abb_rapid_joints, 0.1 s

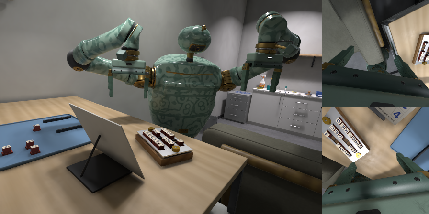R joints 138 69 -91 120 -119 137 6, 431 -318 180, 2 0 -100, -7 -100 0, 110. L joints 143 32 -97 93 164 -124 106, 512 142 231, 0 0 -100, 0 -100 0, 110. Torso joints 162. Base. Camera 1079 -331 301, -95 20 -24, 19 98 6
T_ROB_R: MoveAbsJ [138.3,68.8,-91.0,119.7,-118.9,137.4,6.3], vmax, fine, tool0;
T_ROB_R: g_MoveTo 110.0;
T_ROB_L: MoveAbsJ [143.0,31.6,-97.4,93.4,163.9,-123.7,105.6], vmax, fine, tool0;
T_ROB_L: g_MoveTo 110.0;
Set_torso [162.2];
Set_base [0.0,0.0,0.0];

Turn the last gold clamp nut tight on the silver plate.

T_ROB_R: MoveAbsJ [141.0,70.6,-92.7,120.2,-120.2,140.9,1.4], vmax, fine, tool0;
